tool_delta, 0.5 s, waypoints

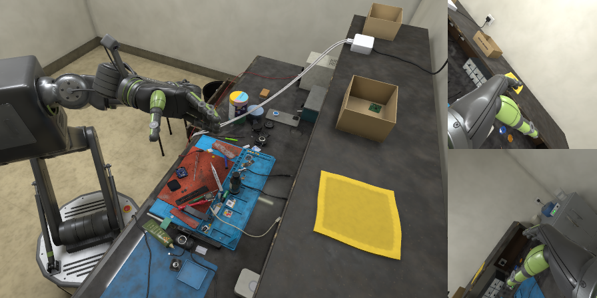R -552 456 66, 97 0 24, 24 0 -97, 96, tips 15 -12 123, 21 106 124, 4 106 125, -13 107 122, -28 104 102. L -60 346 361, 39 7 -92, -92 -1 -39, 96, tips 15 12 123, 21 -106 124, 4 -106 125, -13 -107 122, -28 -104 102. Camera 1578, 2 74 67, 100 -3 0

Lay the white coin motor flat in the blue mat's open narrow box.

R547500500500500500500 L547501497500500500500
